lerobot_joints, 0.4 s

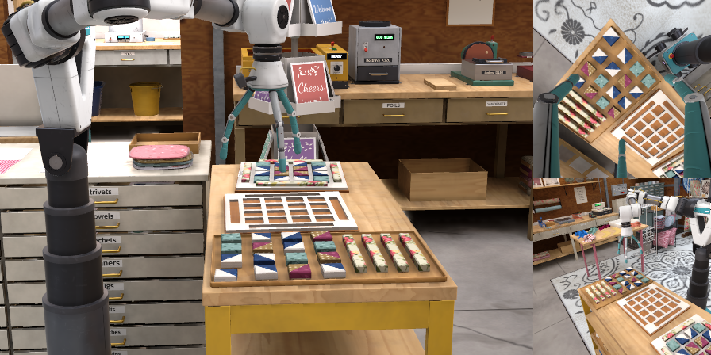R joints 115 49 -112 121 102 -79 -45, 507 -190 221, 0 0 -100, -39 92 0, 175, tips 0 -96 200, 83 48 200, -83 48 200. Torso joints 404. Base. Camera 658 -1818 605, -9 96 -25, 100 9 -1
{"j1.pos": 115.0, "j2.pos": 48.9, "j3.pos": -112.1, "j4.pos": 120.8, "j5.pos": 101.6, "j6.pos": -79.5, "j7.pos": -45.1, "grip.pos": 100, "thumb_x.pos": 0.0, "thumb_y.pos": -96.2, "thumb_z.pos": 199.6, "index_x.pos": 83.2, "index_y.pos": 48.0, "index_z.pos": 199.6, "middle_x.pos": -83.2, "middle_y.pos": 48.0, "middle_z.pos": 199.6, "t1.pos": 403.5, "forward.pos": 0.0, "left.pos": 0.0, "turn_left.pos": 0.0}

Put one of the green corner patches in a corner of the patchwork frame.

{"j1.pos": 113.9, "j2.pos": 48.9, "j3.pos": -112.6, "j4.pos": 120.3, "j5.pos": 100.5, "j6.pos": -78.8, "j7.pos": -45.6, "grip.pos": 94, "thumb_x.pos": 0.0, "thumb_y.pos": -87.2, "thumb_z.pos": 199.6, "index_x.pos": 75.2, "index_y.pos": 43.0, "index_z.pos": 199.6, "middle_x.pos": -75.2, "middle_y.pos": 43.0, "middle_z.pos": 199.6, "t1.pos": 403.5, "forward.pos": 0.0, "left.pos": 0.1, "turn_left.pos": 0.0}
